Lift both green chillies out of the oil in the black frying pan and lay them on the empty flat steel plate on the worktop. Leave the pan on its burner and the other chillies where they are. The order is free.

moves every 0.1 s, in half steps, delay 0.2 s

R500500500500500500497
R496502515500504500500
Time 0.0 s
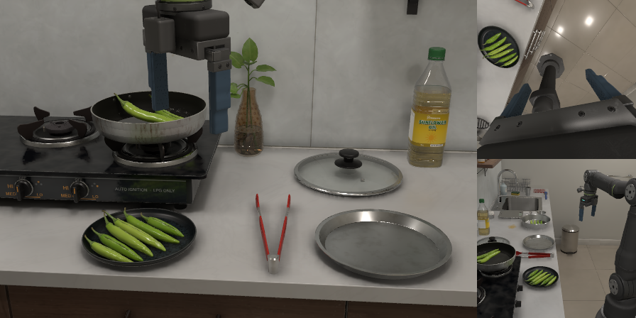C522 R486559424500600500564500423110

R491506540500512498491
R485510569499520496500
R482514587501524496492
R477518602501528496500
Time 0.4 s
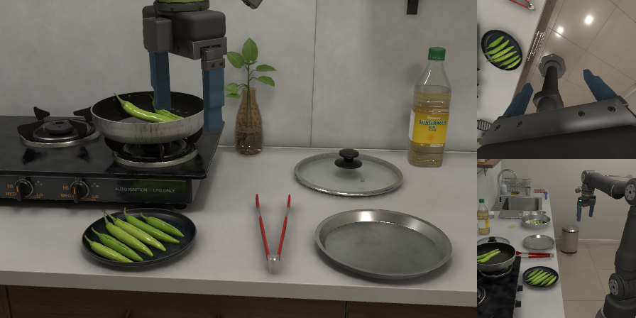C522 R485559429501600500560499420101

R476518608501532496494
R477518612501532496500
R477518610501532494494
R477520610501532494500
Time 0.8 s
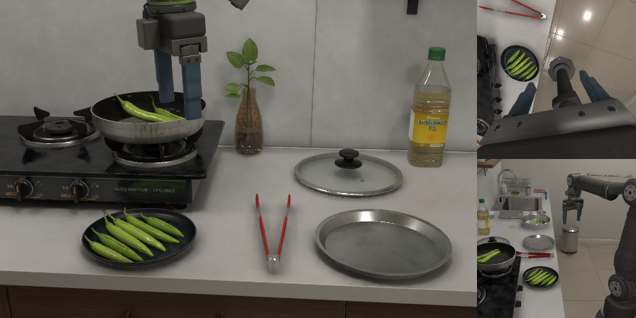C522 R480563453505600499539497408088

R475518612501532496493
R477518610501532496500
R477518610501532496494
R477518612501534496500
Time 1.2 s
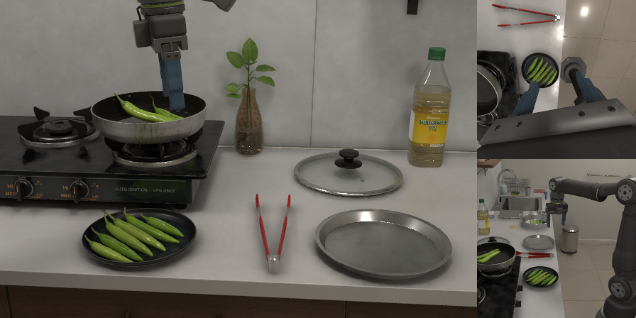C522 R475567476508600498518496402075

R477520612501534496494
R475518610501532494500
R475518612501532494494
R476518608501532494500
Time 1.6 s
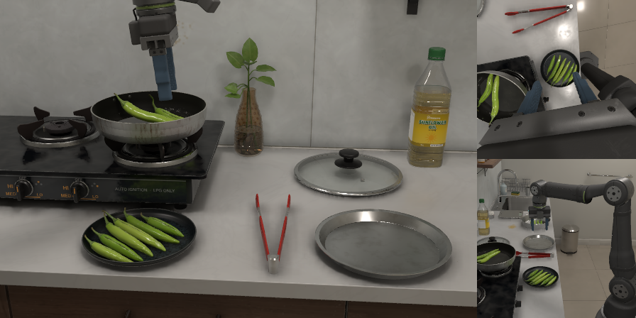C522 R470571499511599495494496400063

R477520612501532496493
R477518610501532496500
R477518610501532496494
R473518613501534494500
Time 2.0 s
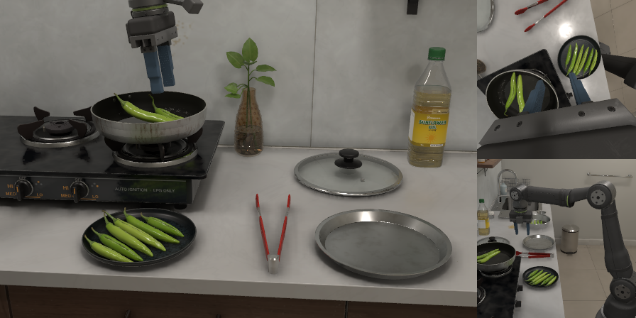C522 R466574521513599493471497404050

R475520612501534494495
R476518606501530494500
R480518593501526496497
R482512579502522498500
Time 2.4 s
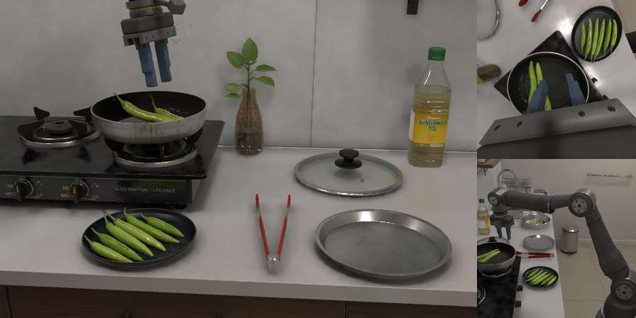C522 R461578544515598489450498414039

R486510562502518498500
R490508542502512498500
hold
R501500504500502500500
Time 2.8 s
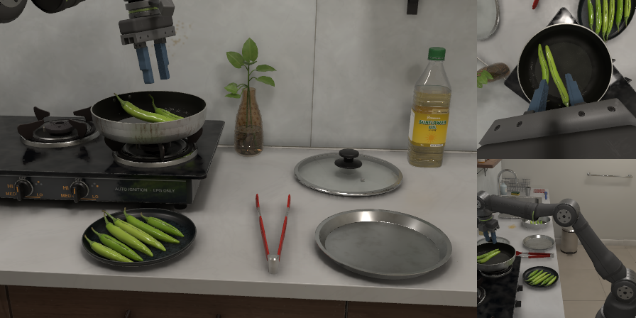C522 R458580558515598488439500421036

hold
hold
R500500498
hold
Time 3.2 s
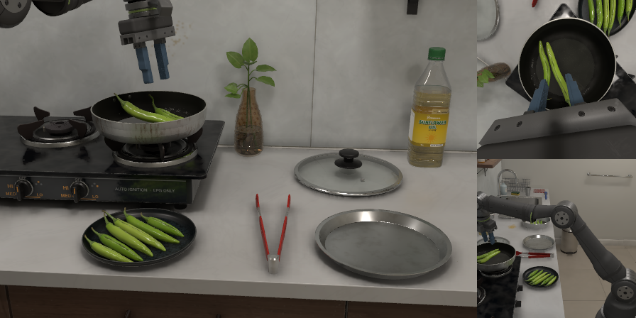C522 R458580558515598488438500421036

R498502500500498500500
R493508505500492500500
R485516510502486502500
R476524515503478504500
R470532518503472506500
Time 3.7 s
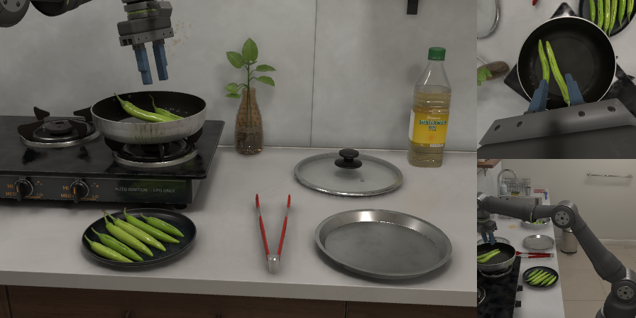C522 R457582559516598489442500418036

R470542520503472506500
R478550515503478504500
R487552508502488502500
R498548502
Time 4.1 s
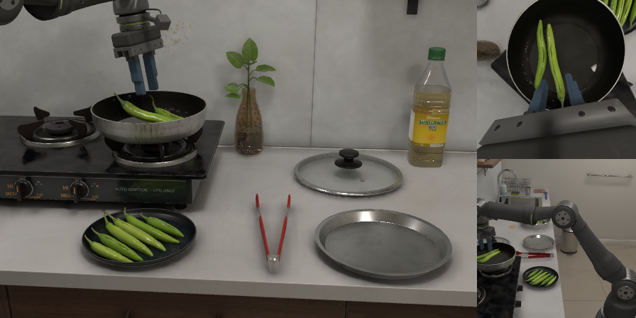C522 R452589562514599493456500410036

R504544499500498500500
R504542499
R502536498
R502528498
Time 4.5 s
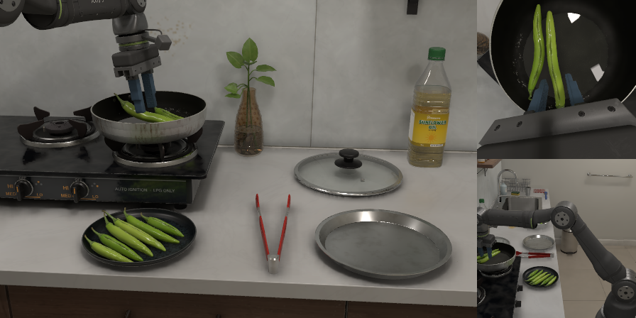C522 R451600563514599494460500408036

R502516500
hold
R500500500
hold
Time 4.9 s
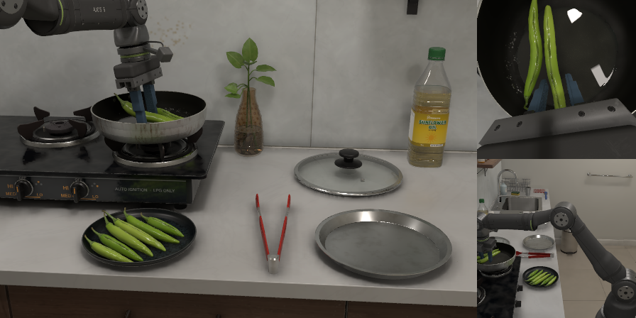C522 R451603563514599494460500408036

R500500500500500500497
hold
R500500500500500500496
hold
R500500500500500500497
hold
R500500500500500500497
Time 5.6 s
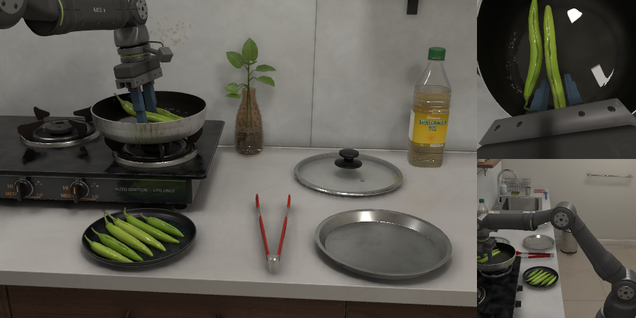C522 R451603563514599494460500408029

hold
R500500500500500500497
hold
R500500500500500500497
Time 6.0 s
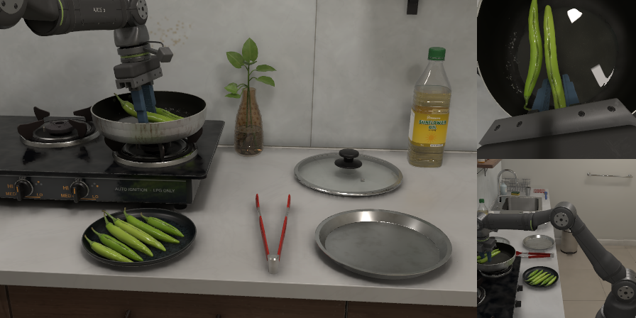C522 R451603563514599494460500408023

hold
R500496500
R500482500
R500464500
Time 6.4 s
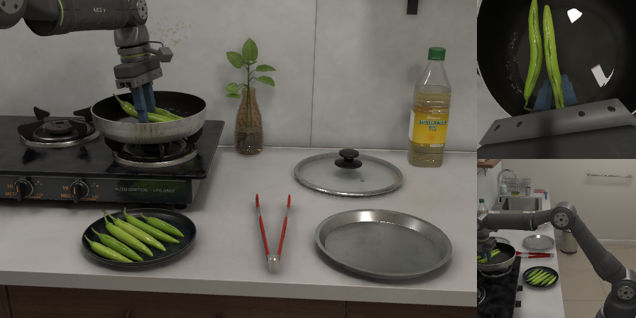C522 R451603563514599494460500408021

R500446500
R500434500
R500430500
R500436500
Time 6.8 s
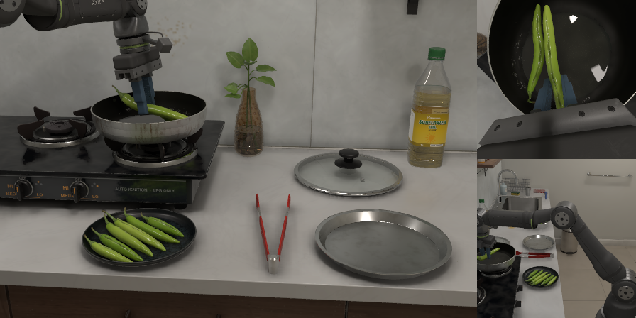C522 R451595563514599494460500408021

R500450500
R500466500
R500484500
hold
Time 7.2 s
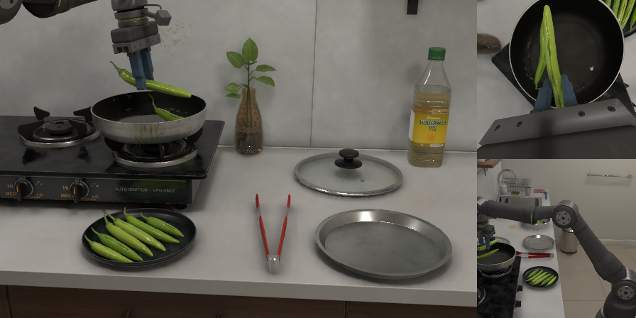C522 R451583563514599494460500408021

R500500500
hold
R505500495
R522500483500496500500
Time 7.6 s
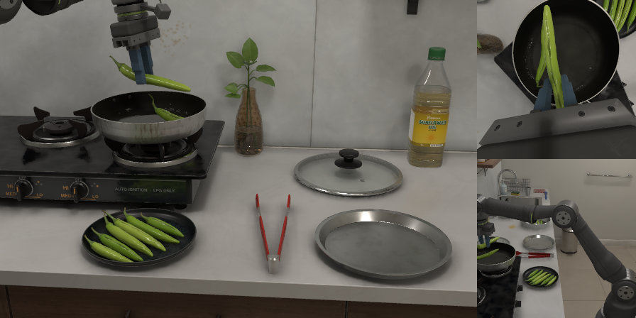C522 R451582563514599494460500408021

R542500466500494500500
R563500447500490500500
R580500433500488500500
R589498425500486498500
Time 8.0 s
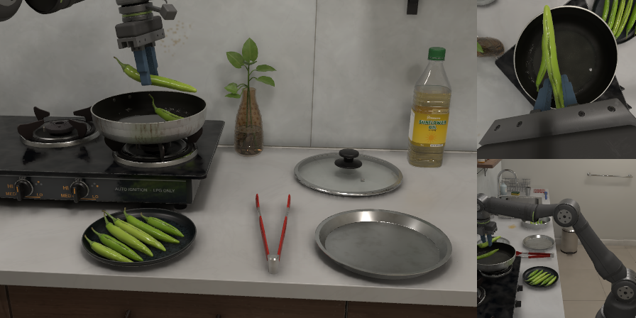C522 R457582558514599494463500407021

R591500425500484498500
R589500425500484498500
R591500425500486498500
R591502425500486498500
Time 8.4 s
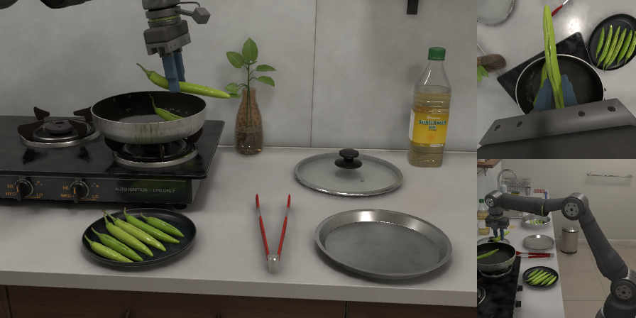C522 R475582543515599496473500404021

R593502425500486498500
R591508425500486498500
R589514427500486498500
R587520428500486498500
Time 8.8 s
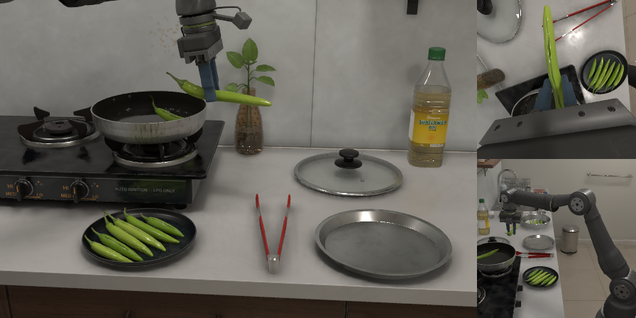C522 R491583529516599497482501402021

R589524425500486498500
R587532428500486498500
R585538428500486498500
R582544432500486498500
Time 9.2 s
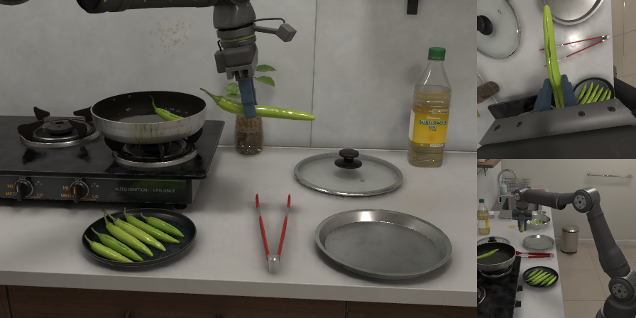C522 R509586514518598499492501400021

R582548432500486498500
R580556435498488498500
R578560435498488498500
R577564439500488498500
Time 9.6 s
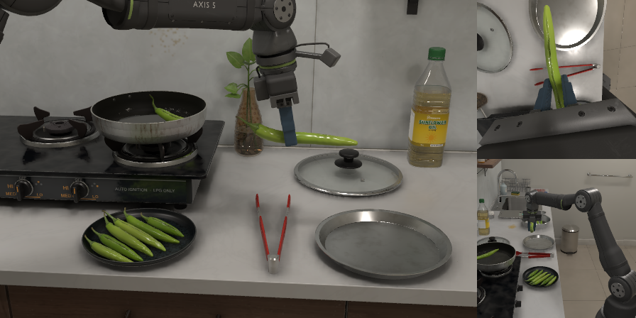C522 R528596497518598501503501400021

R575566439500488498500
R571566442500488500500
R563558447500490498500
R549546459500492498500
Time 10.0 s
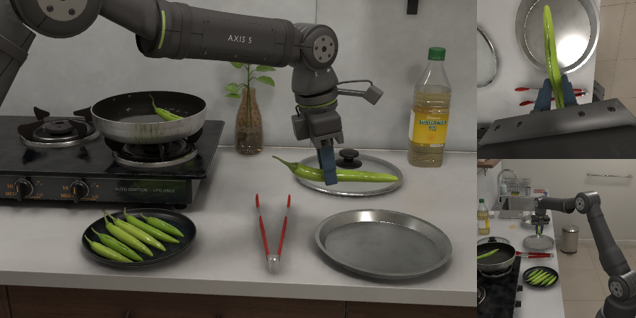C522 R543610485519598502511500401021

R533530473
R516514488500498500500
R505504495
hold
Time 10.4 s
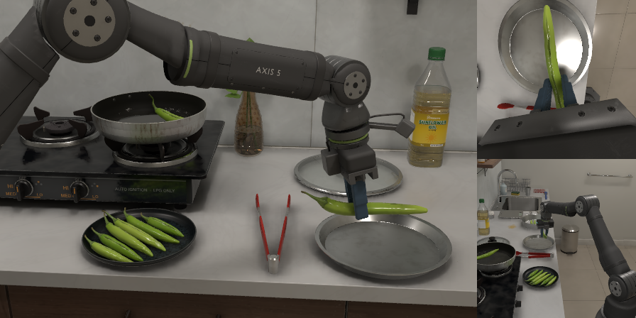C522 R552618477519598503516500401021

hold
R507512505
R515528508
R524546511
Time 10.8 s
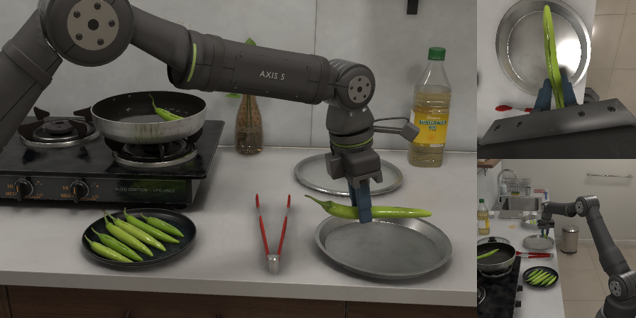C522 R553619477519598503516500401021

R526554511
R523560509
R515554506
R508542503
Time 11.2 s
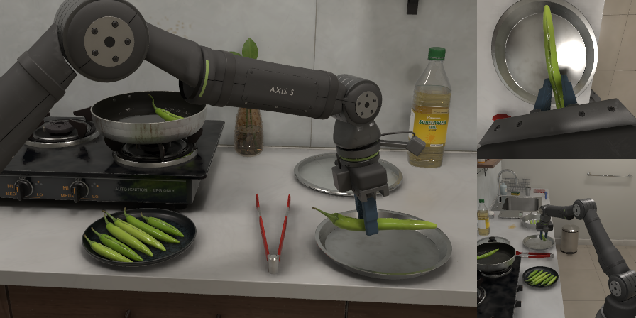C522 R557628479519598503516500401021

R504528501
R502516500
hold
hold
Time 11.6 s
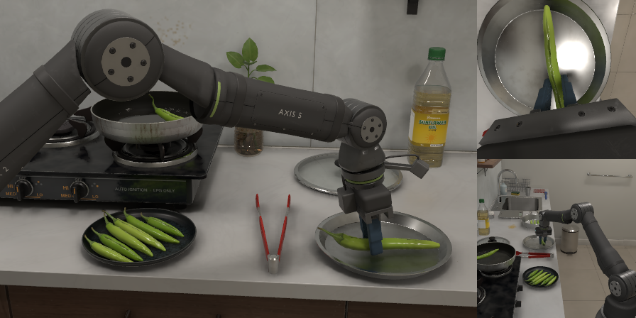C522 R559636479519598503516500401021

hold
R500500500500500500515
hold
hold
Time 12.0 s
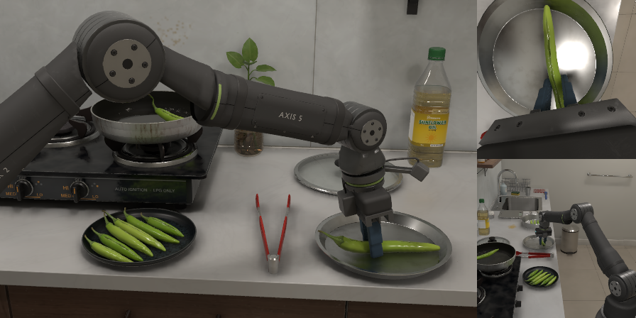C522 R559636479519598503516500401021

hold
hold
hold
hold
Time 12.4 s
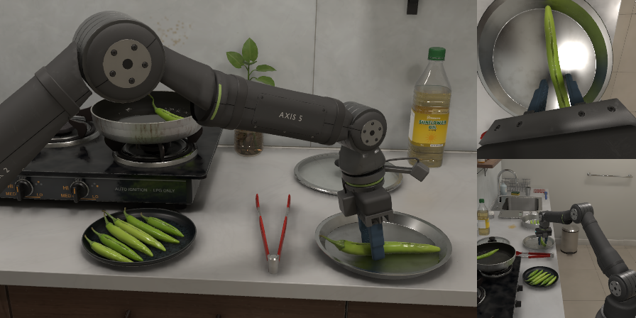C522 R559636479519598503516500401036

R492476503
R484450504
R473420512500502498500
R464410521500506500500
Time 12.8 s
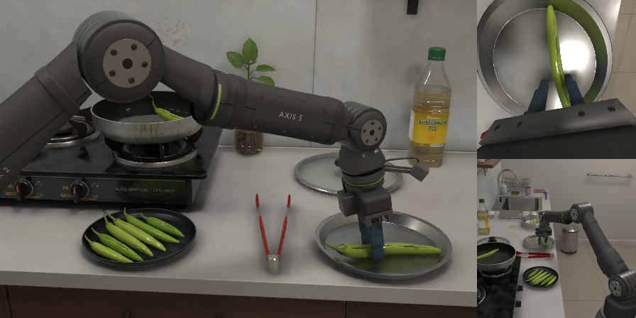C522 R559635479519598503516500401036

R451404537500510500500
R444410548500516500500
R439416555500520500500
R439424557500522502500
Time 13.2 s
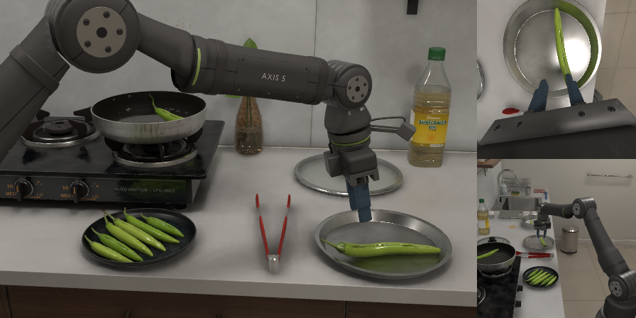C522 R550615485520598502511500401036

R434428561500522502500
R432434564500522500500
R428436566500522500500
R427440570500524500500
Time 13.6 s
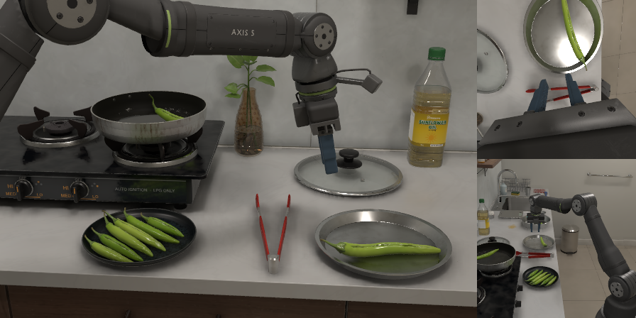C522 R537600497520598499496500400036

R425450571500526500500
R421458573500526500500
R417464574500526500500
R417472574500526502500
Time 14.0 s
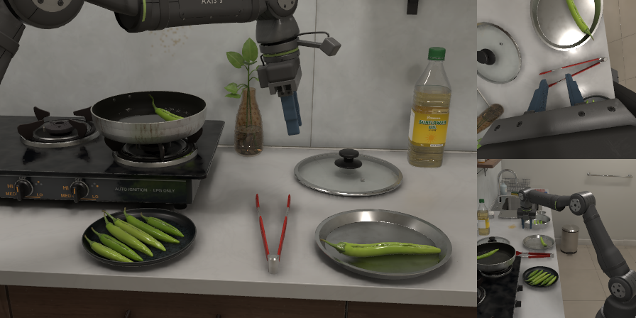C522 R524589510520598496481500402036

R415478576502526500500
R414484578502526500500
R412490579500526500500
R412496579500526502500
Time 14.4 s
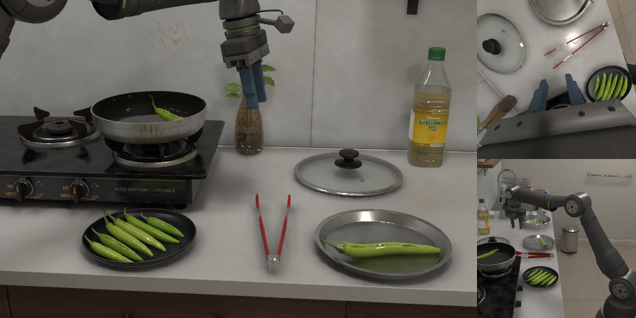C522 R505583527519598493461501408036

R413500576500526502500
R413500574502526500500
R412502579500526500500
R411500577500526500500
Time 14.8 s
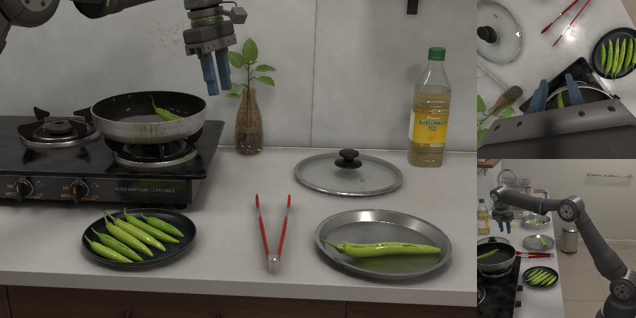C522 R488582543517598489444500417036

R417502574500526500500
R422500567502524500500
R439502555502518502500
R460500534500512502500
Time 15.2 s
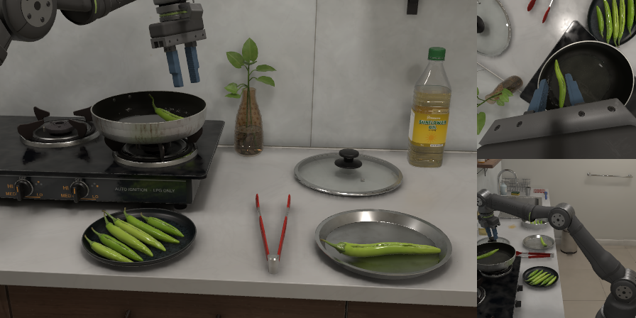C522 R470581559515598487430501429036

R478500519
R493502507500502500500
hold
hold
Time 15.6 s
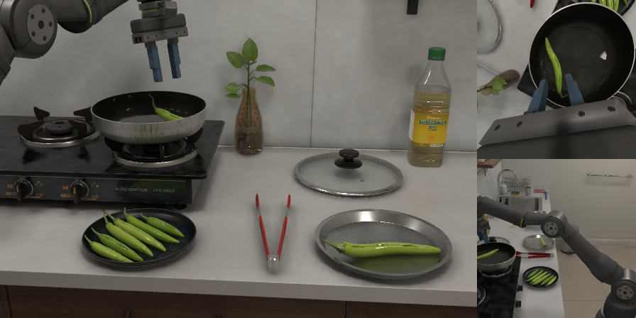C522 R463582566513598486424501434036

R504520497
R507540493500498500500
R511560490498496500500
R511568488
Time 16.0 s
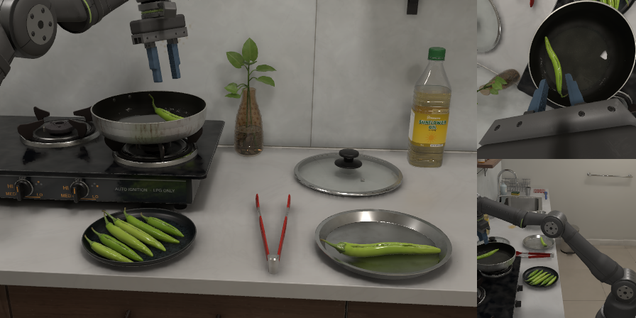C522 R463584565514598486425501434036

R509568491
R507558493
R505548495
R503538495
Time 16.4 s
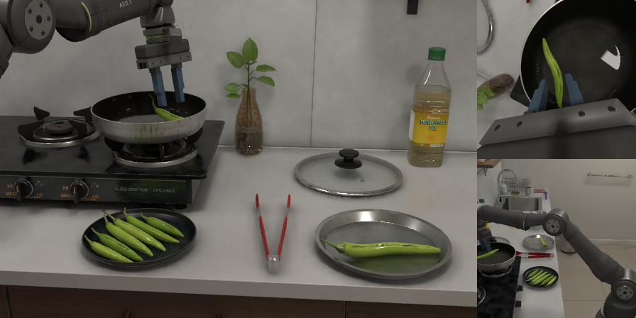C522 R465596564514598485426500433036

R500520498
hold
R500500500
hold
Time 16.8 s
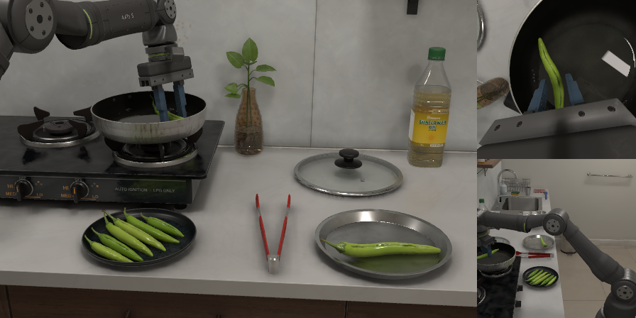C522 R465604563514598485426501433036

R500500500500500500497
R500500500500500500496
hold
hold
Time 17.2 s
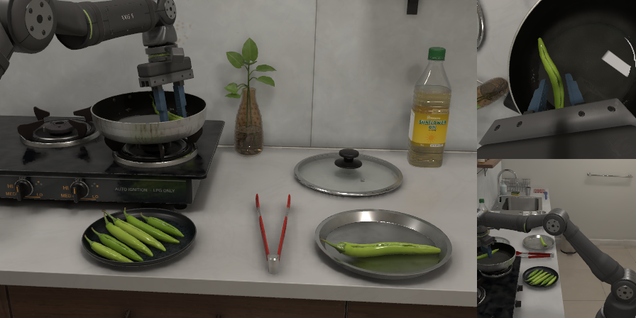C522 R465604563514598486426501433036

R500500500500500500497
hold
R500500500500500500497
hold
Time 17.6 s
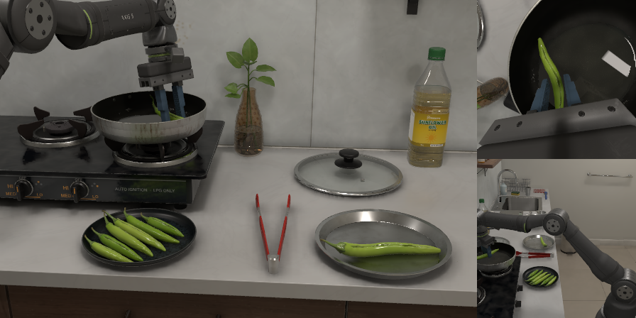C522 R465604563514598486426501433029

R500500500500500500497
hold
R500500500500500500497
hold
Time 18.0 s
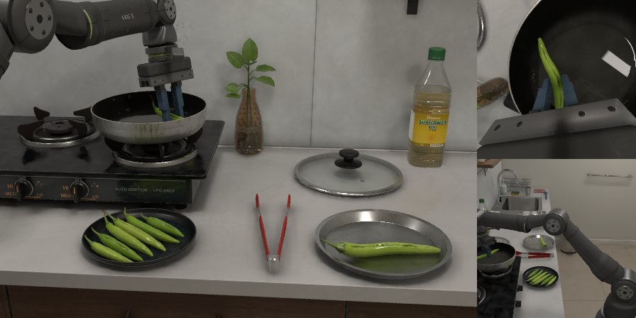C522 R465604563514598486426501433023

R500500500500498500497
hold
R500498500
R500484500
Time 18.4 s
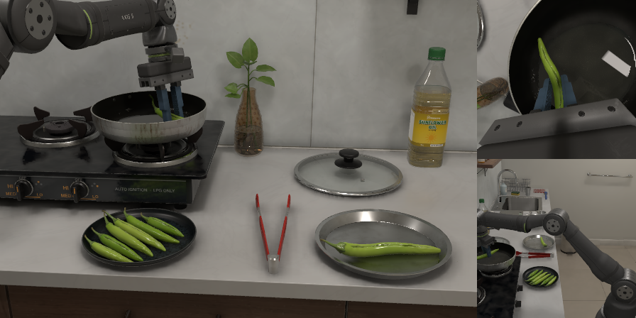C522 R465604563514598486426501433020

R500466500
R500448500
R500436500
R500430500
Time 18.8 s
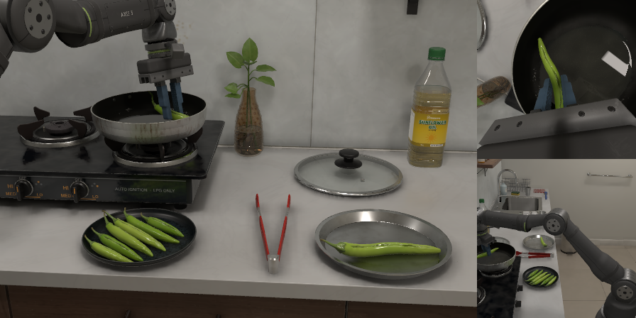C522 R465601563514598486426501432020

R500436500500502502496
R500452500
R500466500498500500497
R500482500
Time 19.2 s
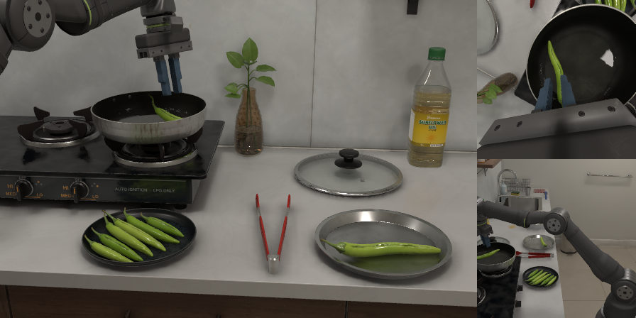C522 R465587563513598486426501433018

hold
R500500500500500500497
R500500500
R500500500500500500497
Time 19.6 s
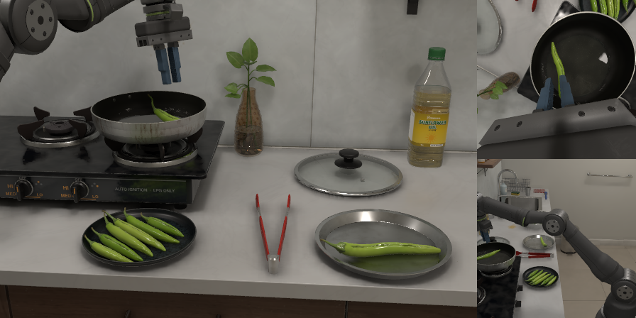C522 R465583563513598485426500433012

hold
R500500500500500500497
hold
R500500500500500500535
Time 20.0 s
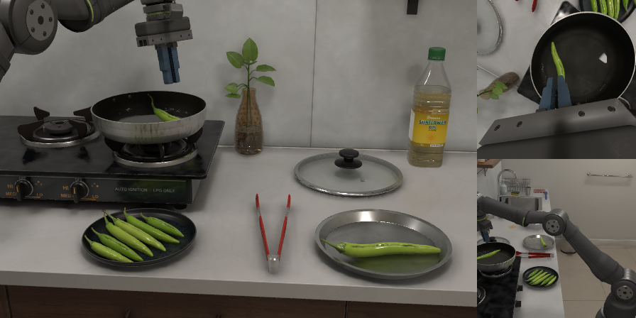C522 R465583563513598485426500433008

hold
hold
hold
hold
